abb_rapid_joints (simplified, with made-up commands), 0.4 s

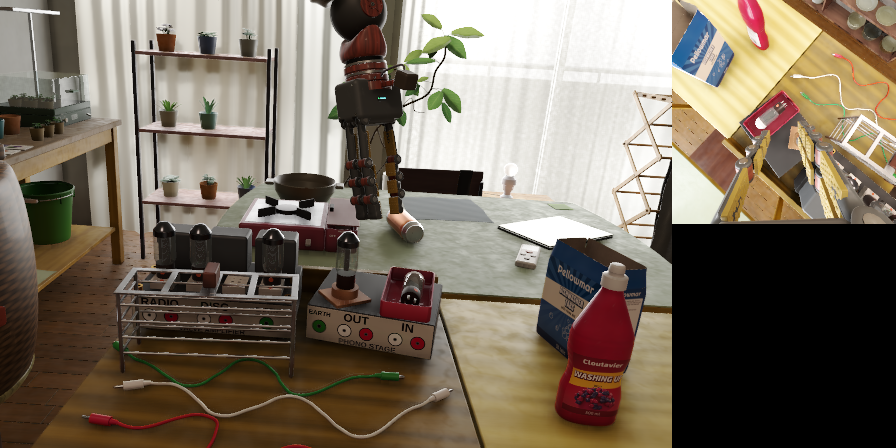R joints -32 27 27 76 -22 43 -104, 653 310 215, 25 -14 -96, -48 -87 0, 45. Torso joints 246. Base. Camera 863 -489 445, -31 90 -31, 94 35 6
MoveAbsJ [-32.1,27.1,27.2,76.5,-21.7,42.8,-103.7], v10, fine, tool0;
g_MoveTo 45.1;
Set_torso [245.9];
Set_base [0.0,0.0,0.0];

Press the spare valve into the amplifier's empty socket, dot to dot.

MoveAbsJ [-25.9,26.9,24.6,79.5,-1.4,46.7,-155.9], v100, fine, tool0;
Set_base [0.0,-0.1,0.0];
